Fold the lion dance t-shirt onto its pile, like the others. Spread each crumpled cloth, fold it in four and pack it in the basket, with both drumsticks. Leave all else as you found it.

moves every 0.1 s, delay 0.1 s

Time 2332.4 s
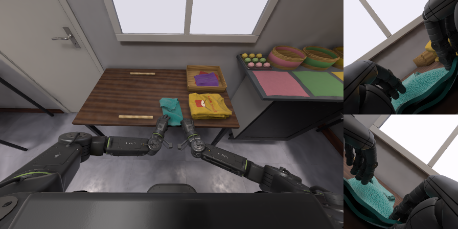C554 R515650340481574564488433574001t511526606i518539604m503539606r489538602l477540592e590615257 L494652342525574562487566426040t513487604i518434606m503434605r489434602l477433592e413601284 E500554

hold
Rt503519494i499493497 L499499498t500495500i500506500m500505500r500505500l500504500
Rt503520494
L499499497t500495500i500506500m500505500r500505500l500504500
Rt503521493m500495497 L499500497t500496500i500506500m500505500r500506500l500504500
Ri497493497 L499500497t500496500i500506500m500505500r500506500l500504500
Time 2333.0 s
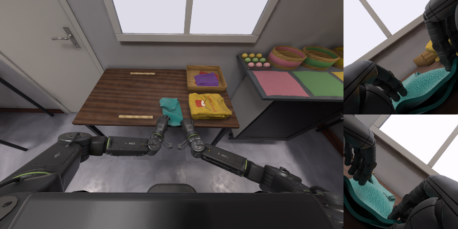C554 R515650340481574564488433574000t511526606i519538604m503539606r489538602l477540592e590615257 L494652342525574562487566426030t513483604i518440606m503439605r489438602l477437592e413601284 E500554

L498500497t500496500i500506500m500505500r500506500l500504500
Rm502495498 L498500497t500496500i500506500m500505500r500506500l500505500
L498500497t500496500i500506500m500505500r500506500l500505500
L499500497t500496500i500506500m500505500r500506500l500505500
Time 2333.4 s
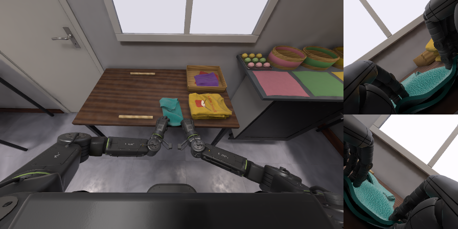C554 R515650340481574564488433574000t510527606i518539604m502539605r489538602l477540592e590615257 L494652341525574562487566426019t513478605i518447606m503445605r489446603l477442592e413601284 E500554

L499499497t500496500i500506500m500505500r500506500l500506500
Lt500495500i500507500m500505500r500506500l500506500
L499499498t499495500i500507499m500506500r500506500l500506500
Lt499495500i500507498m500506500r500506499l500506500
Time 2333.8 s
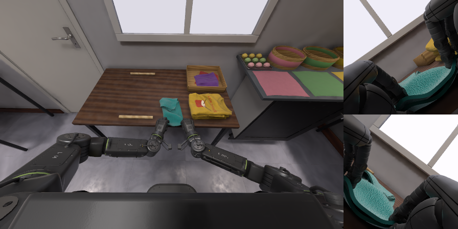C554 R515650340481574564488433574000t511527606i517539604m504539606r489538602l477540592e590615257 L493652340525574562487566426008t513474605i518454606m503451606r489453603l477449592e412601283 E500554

Lt499494500i500507498m500506500r500506499l500506500
Lt500492499m500506499r500505500l500506500
Lt500497499m500507499l500506499
Lt501483495i498508497m501506497
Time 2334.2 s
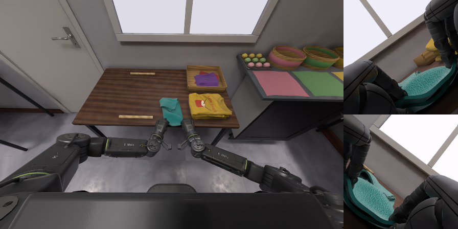C554 R515650340481574564488433574000t511527606i517539604m504539606r489538602l477540592e590615257 L493652340525574562487566426004t513473606i519457606m503456607r489460602l477456592e412601283 E500554

Lt503472489i497514494m501508495
Lt504463483i497518491m501510494
Lm501510494
hold
